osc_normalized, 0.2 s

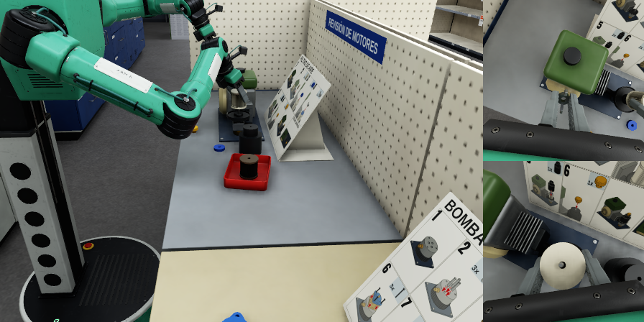R 610 120 159, 42 29 -86, 57 -82 0, 57. L 532 338 266, 43 8 -90, 23 -97 2, 16. Base. Camera 526 -1236 614, 6 88 -47, 100 -7 1

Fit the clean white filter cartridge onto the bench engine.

[0.001, 0.001, -0.089, 0.000, 0.000, 0.000, 0.14, 0.000, 0.000, 0.000, 0.000, 0.000, 0.000, 0.99, 0.000, 0.000, 0.000]
